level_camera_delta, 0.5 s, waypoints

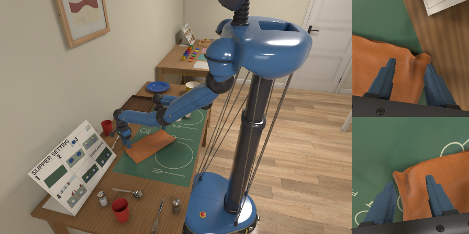R -109 904 1205, 7 99 -8, 67 -11 -73, 49. L -323 903 1010, 7 99 -8, -67 11 73, 46. Base. Camera 1719, 0 56 83, 100 1 0

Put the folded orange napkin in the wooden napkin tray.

R503484497503500503500 L502485497502500502503 B500500500
